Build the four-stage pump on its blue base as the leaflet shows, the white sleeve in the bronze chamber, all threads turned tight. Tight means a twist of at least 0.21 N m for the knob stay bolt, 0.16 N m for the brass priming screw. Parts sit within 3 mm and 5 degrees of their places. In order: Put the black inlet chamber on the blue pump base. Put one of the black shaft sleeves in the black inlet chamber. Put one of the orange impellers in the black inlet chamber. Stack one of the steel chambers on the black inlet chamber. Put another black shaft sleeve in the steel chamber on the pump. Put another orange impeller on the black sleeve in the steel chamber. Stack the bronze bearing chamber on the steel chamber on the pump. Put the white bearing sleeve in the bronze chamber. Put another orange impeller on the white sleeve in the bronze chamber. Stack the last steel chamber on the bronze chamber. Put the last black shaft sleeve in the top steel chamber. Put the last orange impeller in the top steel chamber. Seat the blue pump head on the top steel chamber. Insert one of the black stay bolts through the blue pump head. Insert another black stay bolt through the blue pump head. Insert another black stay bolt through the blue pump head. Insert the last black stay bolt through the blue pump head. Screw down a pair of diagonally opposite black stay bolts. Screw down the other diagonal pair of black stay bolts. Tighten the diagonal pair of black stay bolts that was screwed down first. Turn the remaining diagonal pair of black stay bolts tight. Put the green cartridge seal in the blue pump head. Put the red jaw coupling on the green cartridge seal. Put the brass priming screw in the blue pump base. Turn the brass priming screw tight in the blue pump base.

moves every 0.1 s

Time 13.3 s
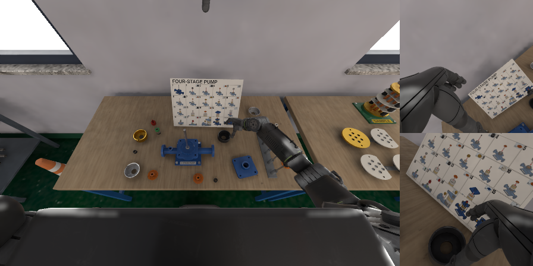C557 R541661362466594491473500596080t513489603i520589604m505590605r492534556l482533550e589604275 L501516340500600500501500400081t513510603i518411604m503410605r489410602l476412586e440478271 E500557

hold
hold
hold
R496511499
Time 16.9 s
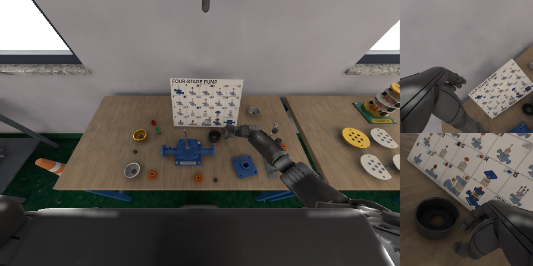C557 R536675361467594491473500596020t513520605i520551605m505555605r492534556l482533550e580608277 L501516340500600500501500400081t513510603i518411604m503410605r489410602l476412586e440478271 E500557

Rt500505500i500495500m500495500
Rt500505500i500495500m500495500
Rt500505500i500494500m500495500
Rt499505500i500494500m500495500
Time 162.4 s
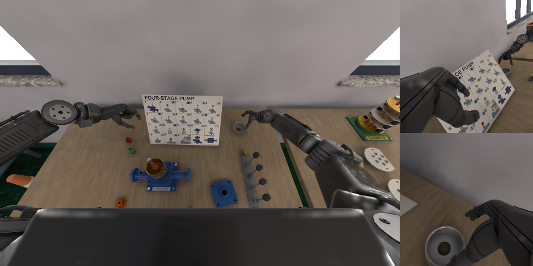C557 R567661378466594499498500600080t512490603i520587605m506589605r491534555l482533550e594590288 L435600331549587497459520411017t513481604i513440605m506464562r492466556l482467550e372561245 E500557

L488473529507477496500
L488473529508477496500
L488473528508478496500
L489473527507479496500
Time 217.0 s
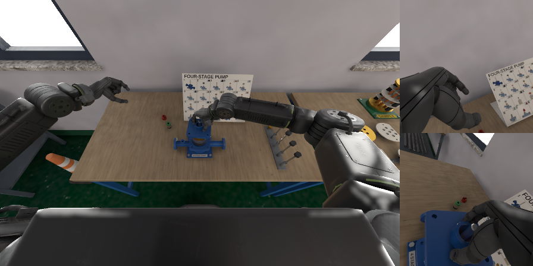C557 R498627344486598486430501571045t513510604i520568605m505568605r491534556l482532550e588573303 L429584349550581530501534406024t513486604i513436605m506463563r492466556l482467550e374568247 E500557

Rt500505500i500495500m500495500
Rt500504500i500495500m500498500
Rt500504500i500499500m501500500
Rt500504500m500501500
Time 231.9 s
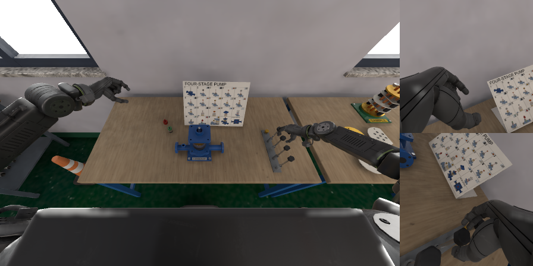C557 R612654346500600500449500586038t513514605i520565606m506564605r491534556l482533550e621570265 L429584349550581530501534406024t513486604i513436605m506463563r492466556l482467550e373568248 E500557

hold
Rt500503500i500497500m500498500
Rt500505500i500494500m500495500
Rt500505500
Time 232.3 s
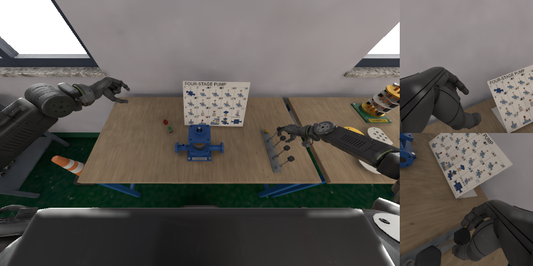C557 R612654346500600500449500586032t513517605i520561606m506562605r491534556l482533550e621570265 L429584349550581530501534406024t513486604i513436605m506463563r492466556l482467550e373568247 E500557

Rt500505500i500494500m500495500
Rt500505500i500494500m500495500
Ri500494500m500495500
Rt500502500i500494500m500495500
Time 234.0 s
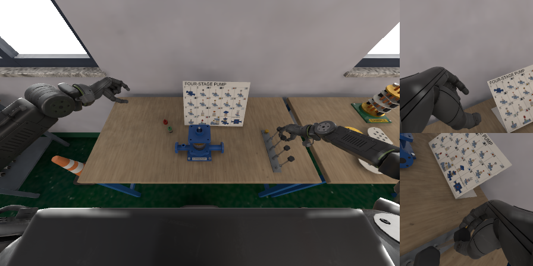C557 R612653346500600500450500586020t513522604i520555606m505556605r492534549l482534544e622568265 L429584349550581530501534406024t513486604i513436605m506463563r492466556l482467550e373568247 E500557

R500459499
R495455499
R487456500499498500500r500501499
R473460501499495500500
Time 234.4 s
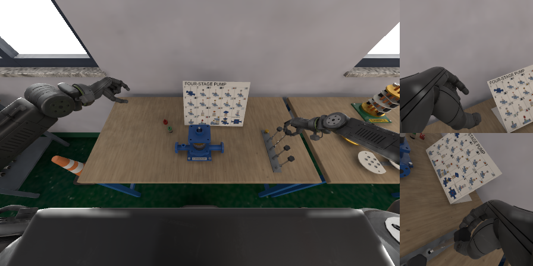C557 R611639346500600500449500586020t513522604i520555606m505556605r492535548l482535543e625560261 L429584349550581530501534406024t513486604i513436605m506463563r492466556l482467550e373568248 E500557

R457464503500492500500
R444467504500489500500
R438469505500488500500
R436469505500488501500
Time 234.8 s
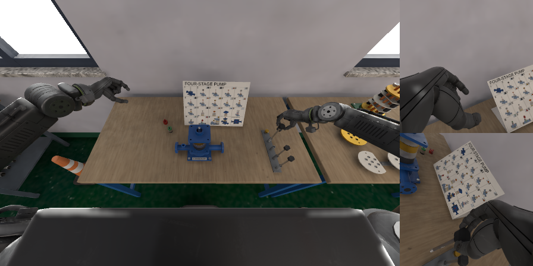C557 R595628347501600500440500580020t513522604i520555606m505556605r492535548l482535543e625558262 L429584349550581530501534406024t513486604i513436605m506463563r492466556l482467550e373568248 E500557

R435469505500488501500
R435469504500488501500e492498523
R435470504500488500500e489499528
R436470504500487500500e487497531
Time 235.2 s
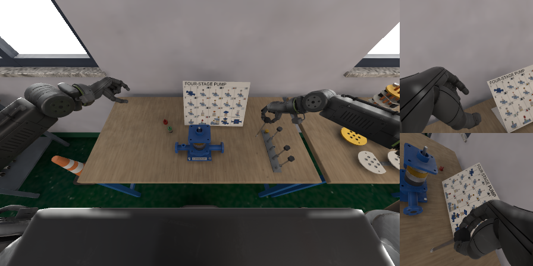C557 R573618349500600500430500571020t513522604i520555606m505556605r492535548l482535543e623557269 L429584349550581530501534406024t513486604i513436605m506463563r492466556l482467550e373568247 E500557

R436469504500488500500
R435470504500487501500
R435470505500488501500
R434473505500487501500
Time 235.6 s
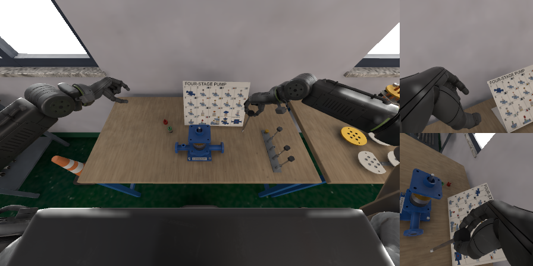C557 R552608351500600500420500560020t513522604i520555606m505556605r492535548l482535543e617557280 L429584349550581530501534406024t513486604i513436605m506463563r492466556l482467550e373568247 E500557

R433476505500488500500
R432481504500487500500
R431485504500487500500e461498542
R432490504500487501500e458498540
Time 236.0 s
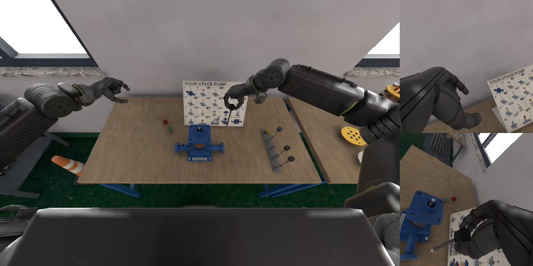C557 R529601352501600499412501548020t513522604i520555606m505556605r492535548l482535543e606557294 L429584349550581530501534406024t513486604i513436605m506463563r492466556l482467550e374568247 E500557

R434494504501488501500
R442498504501489501500
R452500503501491500500
R467501501501493500500
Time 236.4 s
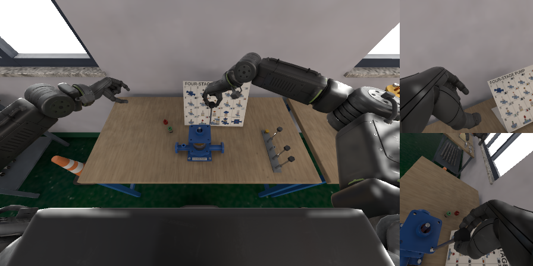C557 R509600354500600500407501536020t513522604i520555606m505556605r492535548l482535543e592557304 L429585349550581530501534406024t513486604i513436605m506463563r492466556l482467550e374568247 E500557

hold
R494500499
R500499499500500501500
hold
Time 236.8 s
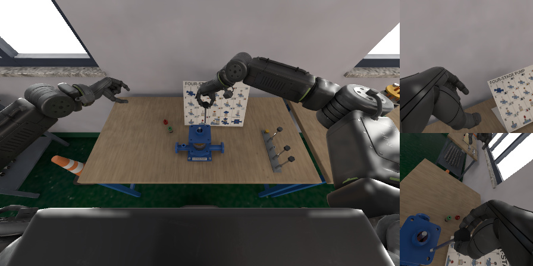C557 R504600354501600500405500533020t513522604i520555606m505556605r492535548l482535543e589558306 L429585349550581530501534406024t513486604i513436605m506463563r492466556l482467550e374568247 E500557

hold
R508503500
R514506501500500501500
R516508501
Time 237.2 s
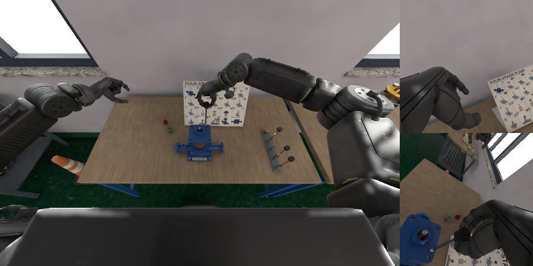C557 R506601354500600500406500533020t513522604i520555606m505556605r492535548l482535543e590558306 L429585349550581530501534406024t513486604i513436605m506463563r492466556l482467550e374568247 E500557

R513508500
R508508499
R503507499
R501507499
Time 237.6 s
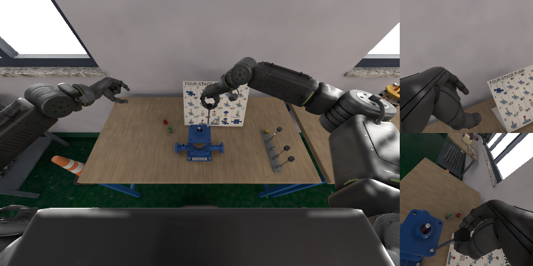C557 R509604355499600500406499533020t513522604i520555606m505556605r492535548l482535543e591560304 L429585349550581530501534406024t513486604i513436605m506463563r492466556l482467550e373568247 E500557

R500506499
hold
R501502498
hold
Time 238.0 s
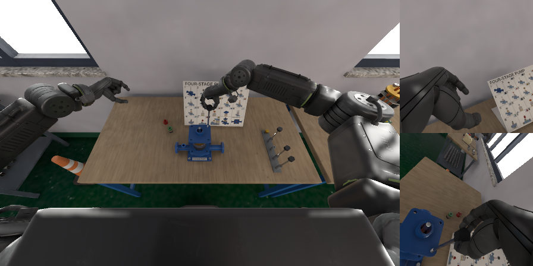C557 R509606355499600500406499533020t513522604i520555606m505556605r492535548l482535543e591561304 L429585349550581530501534406024t513486604i513436605m506463563r492466556l482467550e374568247 E500557

Rt501521493i498488496r500501499
hold
hold
hold
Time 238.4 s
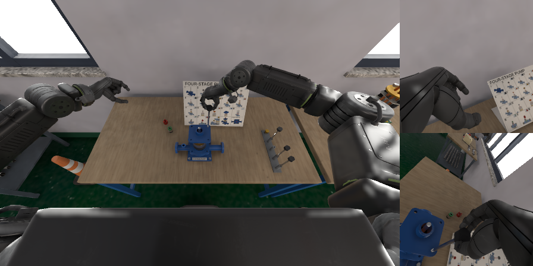C557 R509606355499600500406499533020t512522604i519555605m505556605r492536547l482535543e591561304 L429585349550581530501534406024t513486604i513436605m506463563r492466556l482467550e374568247 E500557

hold
R502499498
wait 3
R501510499
R501522499
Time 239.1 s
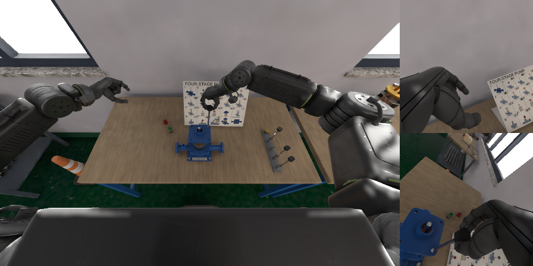C557 R509607355499600500406499533020t512522604i519555605m505556605r492536547l482535543e591561304 L429585349550581530501534406024t513486604i513436605m506463563r492466556l482467550e374568247 E500557

R501534499e496514499
R501540499e495516499
R501542499e493519499
R501542498e494518498
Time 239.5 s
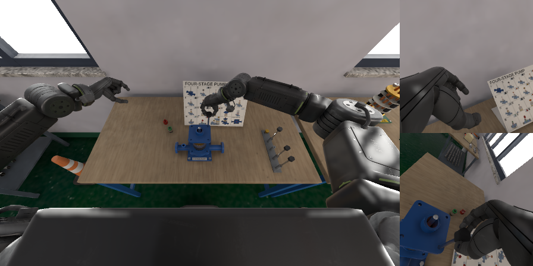C557 R509619355499600499406500533020t512522604i519555605m505556605r492536547l482535543e590566304 L429584349550581530501534406024t513486604i513436605m506463563r492466556l482467550e374568247 E500557

R501538498
R501532498
R501521498
hold
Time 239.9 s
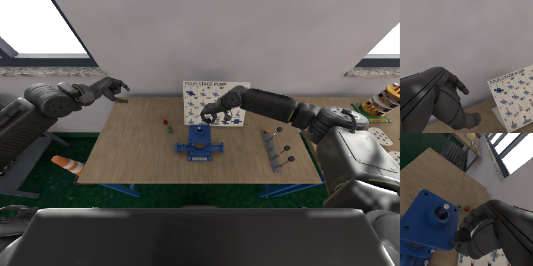C557 R509631355499600499406499533020t512522604i519555605m505556605r492536547l482535543e588571303 L429584349550581530501534406024t513486604i513436605m506463563r492466556l482467550e374567247 E500557

hold
hold
hold
R501497499
R501496499
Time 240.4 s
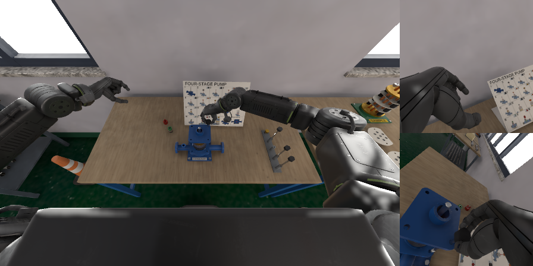C557 R509631355499600500406499533020t512522604i519555605m505556605r492536547l482535543e588572303 L429584349550581530501534406024t513486604i513436605m506463563r492466556l482467550e374567247 E500557

R501495499
hold
hold
hold
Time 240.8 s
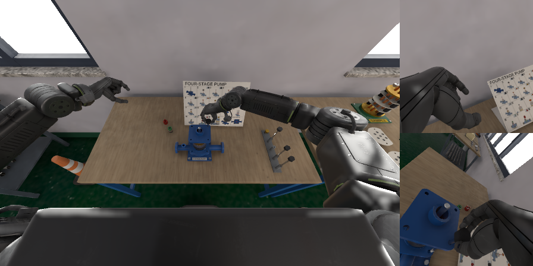C557 R509630355499600500406499533020t512522604i519555605m505556605r492536547l482535543e588571303 L429584349550581530501534406024t513486604i513436605m506463563r492466556l482467550e374568247 E500557

hold
L507509499501502500500
L514521500502504500500
L522536502503507499500
L527546503503509499500
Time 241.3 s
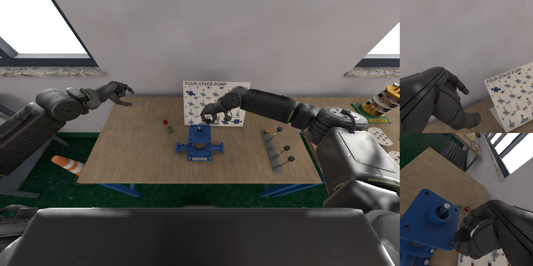C557 R509630355499600500406499533020t512522604i519555605m505556605r492536547l482535543e588571303 L432590350551581530498536407024t513486604i513436605m506463563r492466556l482467550e375573248 E500557

L531554504503510499500
L533557504504511499500
L534558504504511499500
L535559504504511499500
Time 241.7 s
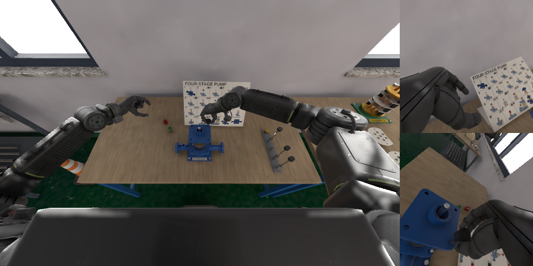C557 R509630355499600500406499533020t512522604i519555605m505556605r492536547l482535543e588571303 L442609351556579526487539409024t513486604i513435605m506463563r492466556l482467550e382585252 E500557

L535559504504511500500
L534559505504511500500
L534559505504512500500
L533559505504512500500
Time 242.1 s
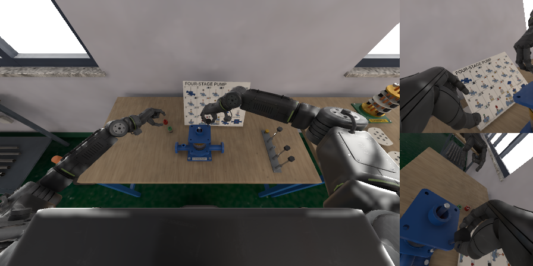C557 R509630355499600500406499533020t512522604i519555605m505556605r492536547l482535543e588571303 L454629354560577522475543413024t513486604i513435605m506463563r492466556l482467550e391597257 E500557

L534559504504511500500
L534558504505511499500
L533557504504511499500
L531553503504510500500
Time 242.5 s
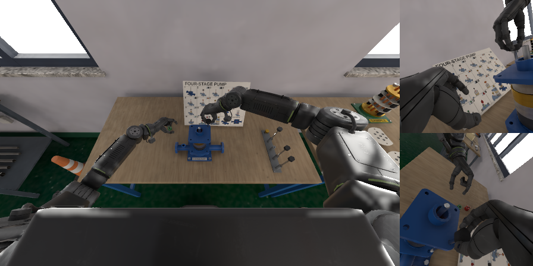C557 R509630355499600500406499533020t512522604i519555605m505556605r492536547l482535543e588571303 L465649356564575517465548419024t513486604i513435605m506463563r492466556l482467550e409610261 E500557

L526544503503508500500
L520533502503506500500
L512520500
L506509499501502501500
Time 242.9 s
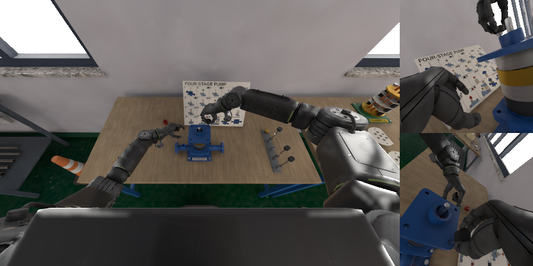C557 R509630355499600500406499533020t512522604i519555605m505556605r492536547l482535543e588571303 L472661356566574514459550424024t513486604i513435605m506463563r492466556l482467550e422614266 E500557

hold
L500500499
hold
hold
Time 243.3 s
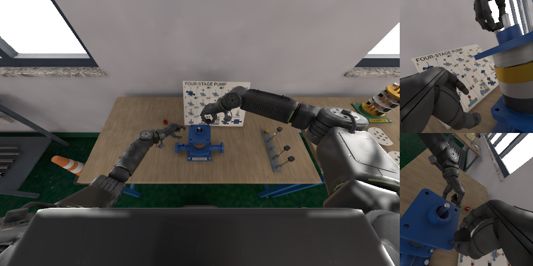C557 R509630355499600500406499533020t512522604i519555605m505556605r492536547l482535543e588571303 L473662357565575513458550425024t513486604i513435605m506463563r492466556l482467550e423614267 E500557

L498498497498498496500t500506500i500494500
L497497495495496492500t500511500i500489500
L495496492492494487500t500516500i500484500
L494495491490493484500t500518500i500484500
